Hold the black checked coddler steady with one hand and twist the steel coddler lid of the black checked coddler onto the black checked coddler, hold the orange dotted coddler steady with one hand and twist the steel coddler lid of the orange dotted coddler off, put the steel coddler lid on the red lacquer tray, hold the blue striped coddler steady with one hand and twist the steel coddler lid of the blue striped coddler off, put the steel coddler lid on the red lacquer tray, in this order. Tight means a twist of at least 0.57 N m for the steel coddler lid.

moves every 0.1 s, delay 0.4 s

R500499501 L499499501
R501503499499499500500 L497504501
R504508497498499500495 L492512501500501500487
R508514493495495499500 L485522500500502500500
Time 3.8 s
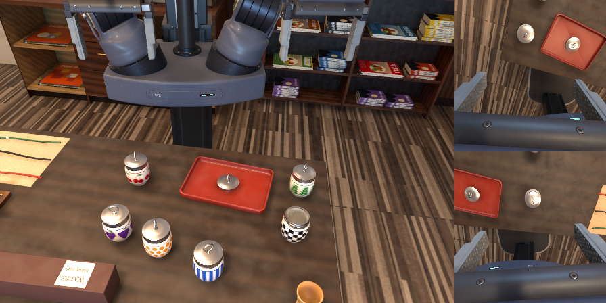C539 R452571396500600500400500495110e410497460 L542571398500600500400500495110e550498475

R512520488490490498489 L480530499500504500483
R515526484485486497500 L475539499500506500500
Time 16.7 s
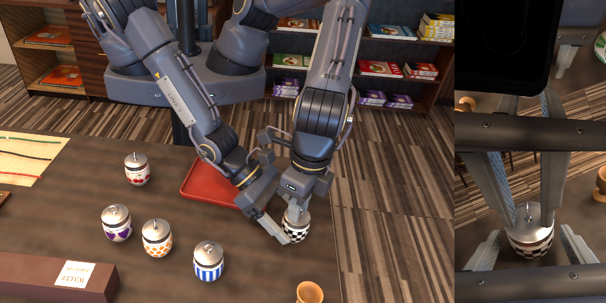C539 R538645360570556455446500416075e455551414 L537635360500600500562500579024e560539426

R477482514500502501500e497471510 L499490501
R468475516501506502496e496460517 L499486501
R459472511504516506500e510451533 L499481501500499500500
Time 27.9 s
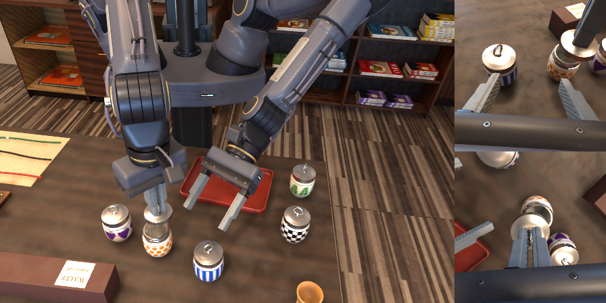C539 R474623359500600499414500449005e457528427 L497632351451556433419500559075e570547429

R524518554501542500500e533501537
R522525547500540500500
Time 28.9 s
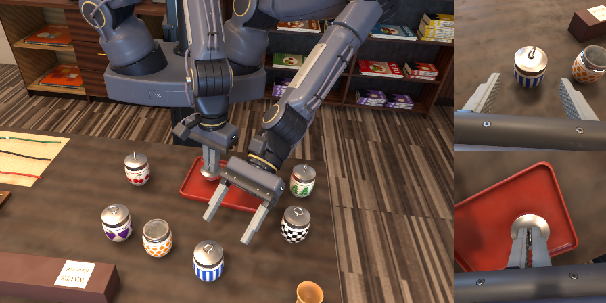C539 R494644399500600500419500559005e483529452 L501633348451556433419500559075e572550430

hold
hold
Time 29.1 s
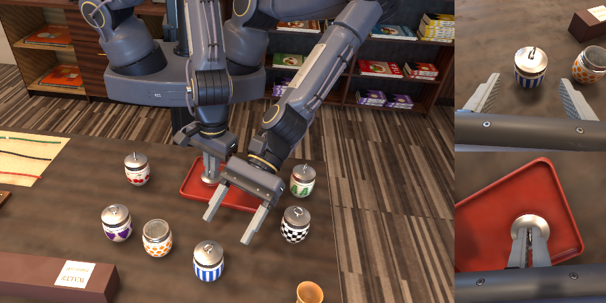C539 R494647400500600500420500560005e483530451 L501633348451556433419500559075e572550430

R499501500500499500520
R499499500 L498500500
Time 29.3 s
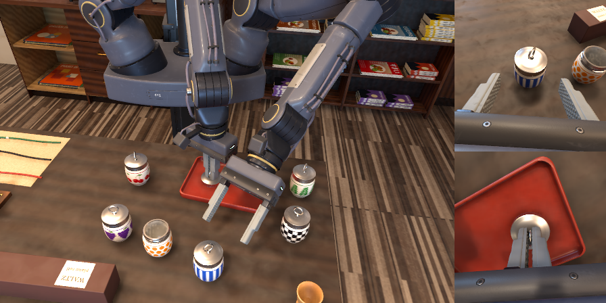C539 R494647400500600500420500560005e483531451 L501633348451556433419500559075e572550430

R499488500 L496505496
R497474497499502500500 L492511491
R490462486500510500500e493486507 L488517486
R481458472500519500500 L486521482
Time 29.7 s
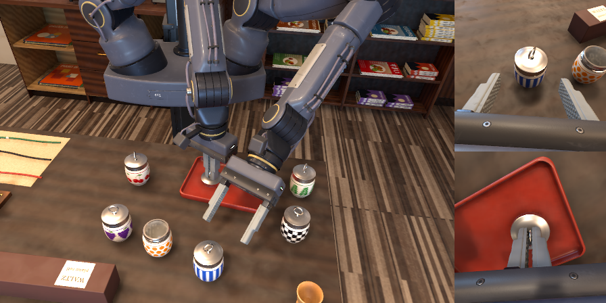C539 R494647399500600500420500560005e483531451 L501633348451556433419500559075e572550430

R474464460500524500500 L487519483
R470474455500525500496 L490514487
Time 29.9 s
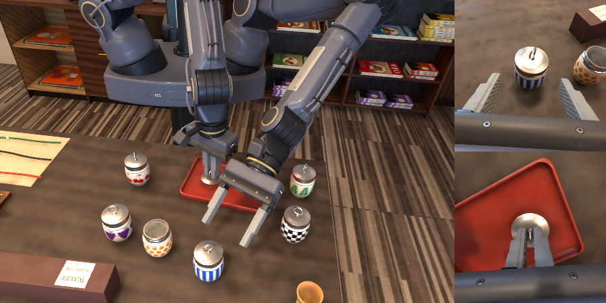C539 R494643399500600500421500561023e482528453 L500635346451556433419500559075e571552428

R473483460500519500500 L493507492
R479490471500512500500 L496503496499499500460
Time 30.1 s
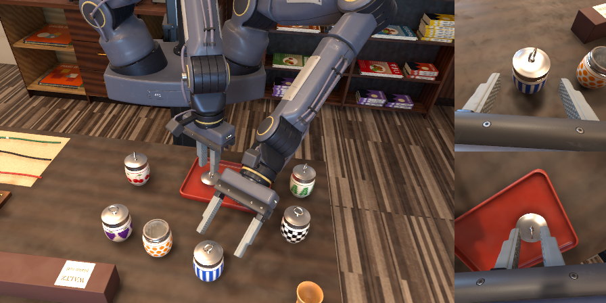C539 R490634393500600500429500571025e480525453 L497640342451556433419500559075e568557424

R489495485500506500500 L498500500499499500460
L500499501500500500460
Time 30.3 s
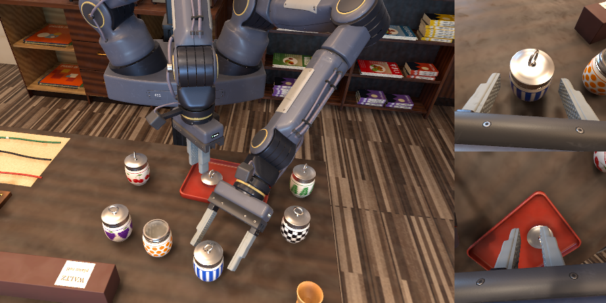C539 R484628384500600500443500582025e478525449 L495643339451556433419500559075e566561422

R499499501 L500499501500500500460
R499499501 L500499501500500500460
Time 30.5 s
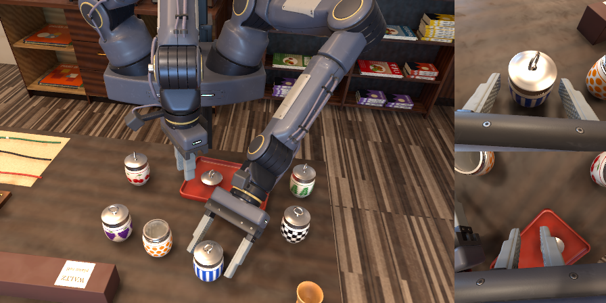C539 R479625376500600500452500588021e475527444 L494644337452556433419500558074e565562421

L499499501500500500490
L499499501500500499490
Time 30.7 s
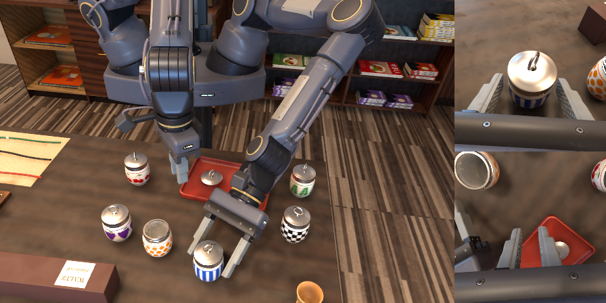C539 R479625376500600501453500588021e475527443 L494644338451556433419500558054e565562421

L499499500500500499490
hold
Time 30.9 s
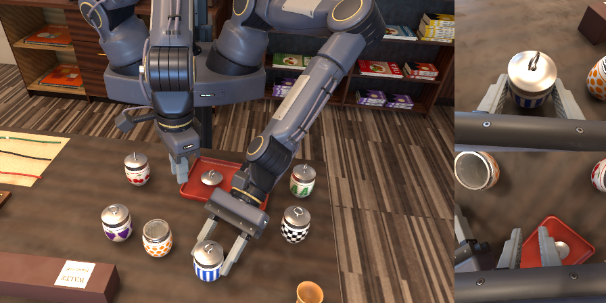C539 R479625376500600500453500588021e475527444 L494644338451556433419500558053e565562421

hold
hold
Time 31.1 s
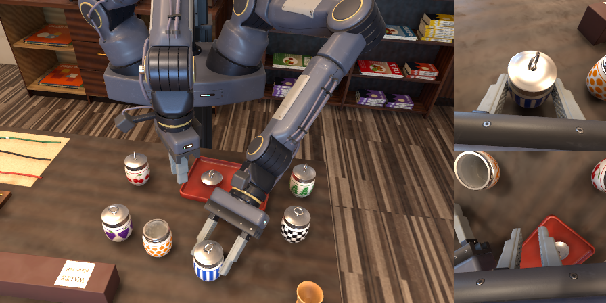C539 R479625376500600500453500588021e475527443 L494644338452556433419500558053e564562421

hold
hold
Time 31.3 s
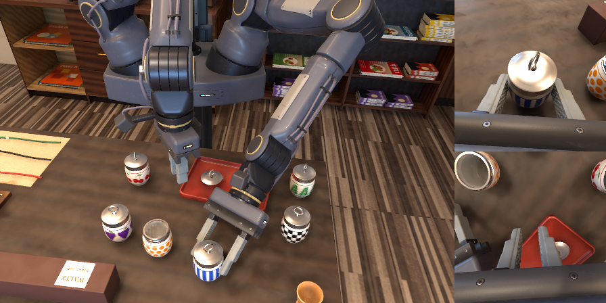C539 R479625376500600500453500588021e475527443 L494644337452556433419500559053e564561421

L500494508
R500499500 L500489517
R505498496500502500500 L501491531
R511498491500506500500 L502496541
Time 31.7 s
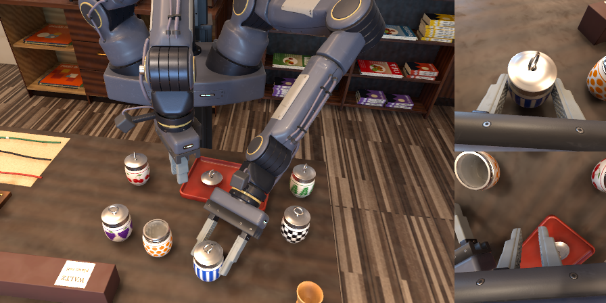C539 R479625376500600500453500588021e475527443 L494644337452556433419500559053e564561421

R519498484499512500500 L503501542
R525498478499516500500 L502504535e517504511
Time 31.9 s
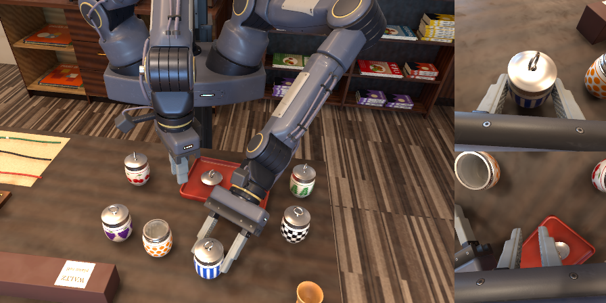C539 R479625375500600500453500588021e475527443 L494642342452556433419500558053e565558422

R528498475500519500500 L501507522e512509506
R526498476500518499500 L500507509e505509501
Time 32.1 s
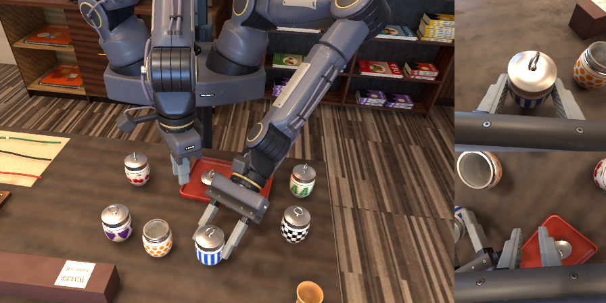C539 R481625373500600500456500590021e476529442 L495642349452556433419500558053e568555425

R521498481500513499500 L498504503e501505499
R515498488500508500500 Le501503500
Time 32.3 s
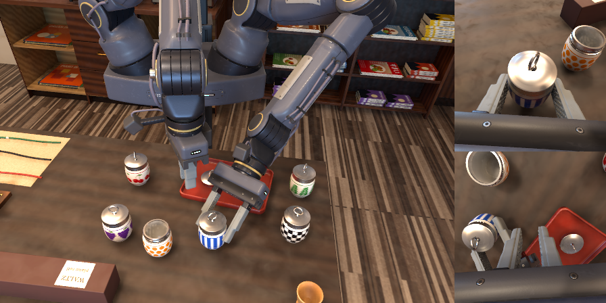C539 R488624367499600500470500595021e478533440 L496643358452556433419500558053e571555427

R508499494 L499500501500500500500e499501499
R502499498 Le499501499
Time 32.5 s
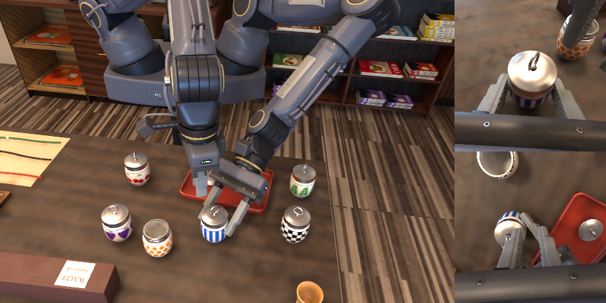C539 R492624363500600500480500598021e479539436 L496644359452556433419500558053e572556427

R499499501499500499500
hold
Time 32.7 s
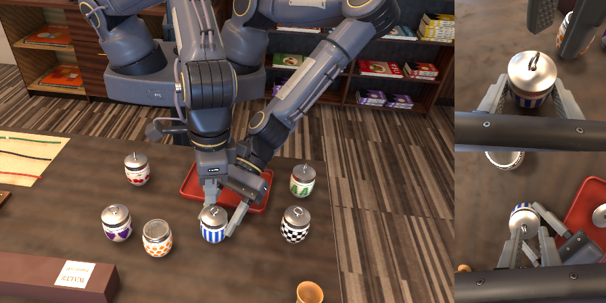C539 R496624360499600501487499599021e478543434 L496644359452556433419500558053e572557427

hold
hold
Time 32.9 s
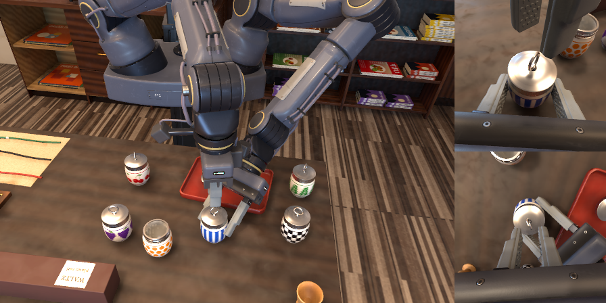C539 R496624360499600501487499599021e478544433 L496644359452556433419500558053e572557427

hold
R499499500
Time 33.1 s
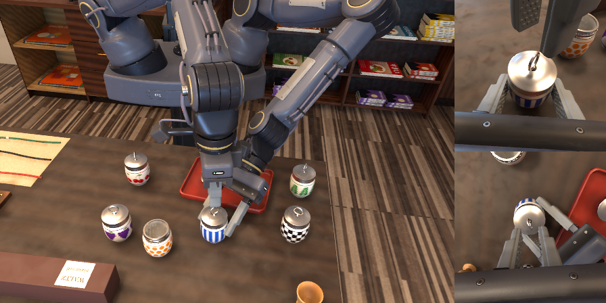C539 R496624360500600500487500599021e479544433 L496644359452556433419500558053e572557427

R498498500
hold
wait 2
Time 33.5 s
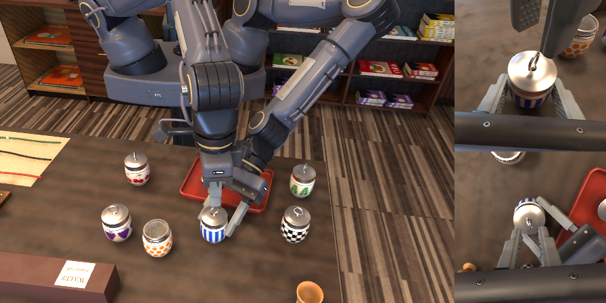C539 R497624360500600500487500599021e478544433 L496644359452556433419500558053e572557427

R500508501500498500500
R500517501500497500500
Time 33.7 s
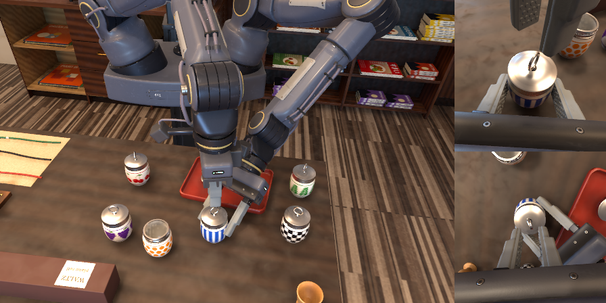C539 R496624359500600500487500599021e478544433 L496644359452556433419500558053e572557427

R499523501
R499522501500499500500
R499516501
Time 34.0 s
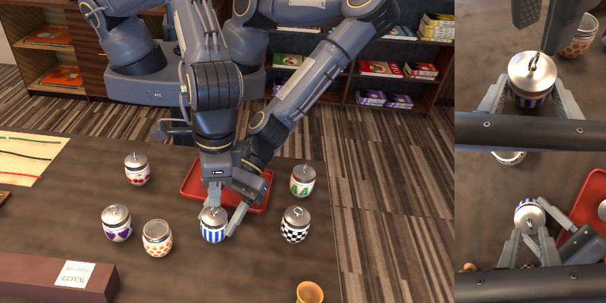C539 R496624359500600500487500599021e478544433 L496644359452556433419500558053e572557427

R499508500
hold
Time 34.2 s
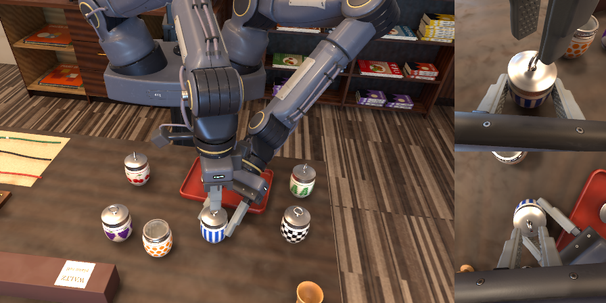C539 R496630359500600500485500599021e479547432 L496644359452556433419500558053e572557427

R499500501
hold
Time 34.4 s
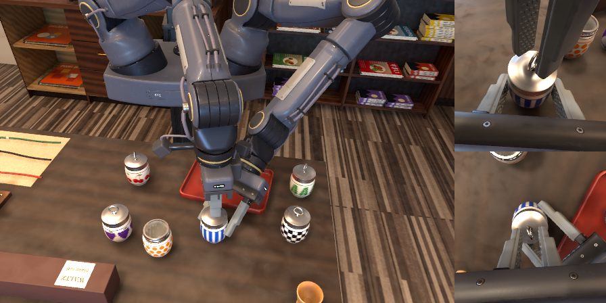C539 R496633360500600500484500599021e479549432 L496644359452556433419500558053e572557427

hold
hold
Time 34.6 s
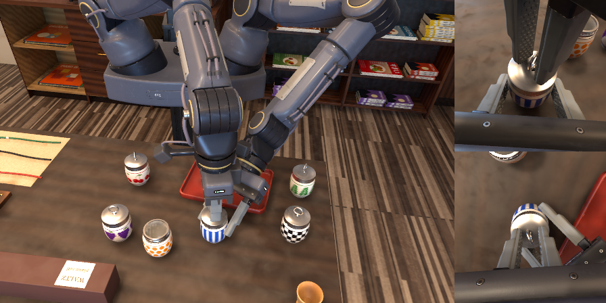C539 R496635359500600500484500599021e479549431 L496644359452556433419500558053e572557427

hold
R499501501500500500479
R498504502 L499501501
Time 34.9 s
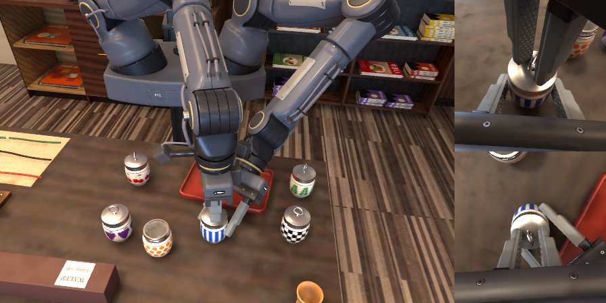C539 R496635359500600500484500599021e479549431 L496644359452556433419500558053e572557427

R498508502501500500500 L499501500
R498513503
R498517503502496501500e502514496 L498502499
R497519503502476501500e501513496
R497520503502453500500
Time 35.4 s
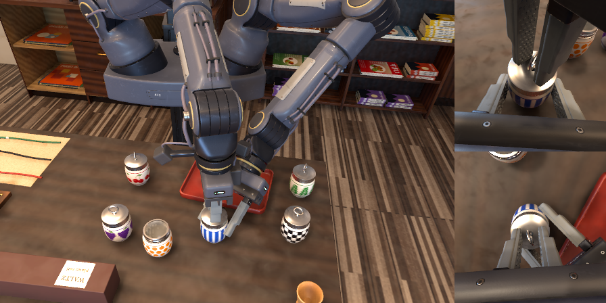C539 R496635359500600500484500599007e479549431 L496644359451556433419500558053e572557427

R497520503502442500500
R497520503502439501500
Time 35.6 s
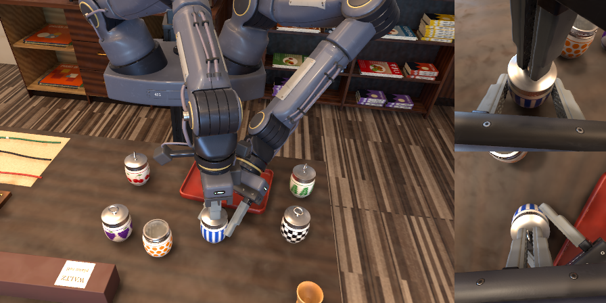C539 R496635359500600500483500599006e479550431 L496644359451556433419500559053e573558427

R497520503502436501500
R497520503502434500500e493504492
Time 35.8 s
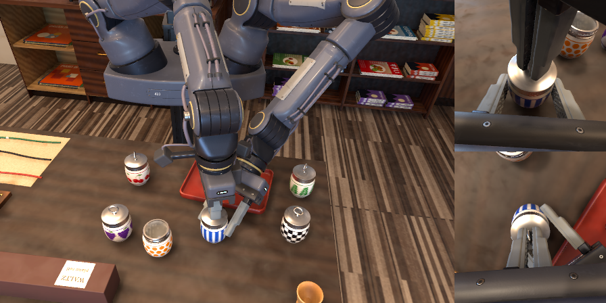C539 R497635359500600500461500592005e478549430 L496644359451556432419500558053e572558427

R497520503502433500500e494505492
R497518503502434500500
